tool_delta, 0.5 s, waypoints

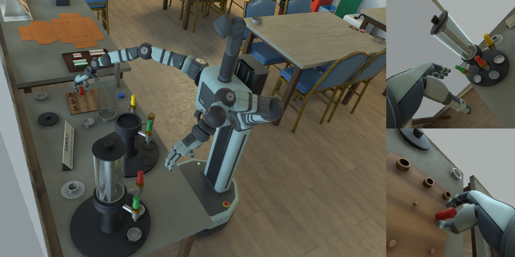R -482 1160 1519, 0 100 -1, -99 0 -15, 34, tips 12 16 104, 20 62 105, 5 63 105, -8 34 56. L 80 799 724, 0 100 1, 85 0 53, 81, tips 13 10 103, 18 -89 104, 3 -89 105, -11 -90 102. Base. Camera 1939, 10 66 74, 99 -16 0

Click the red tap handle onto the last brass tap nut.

R500499502500500500492t500504500i500496500m500495500r500500499 L500500500 B500500500
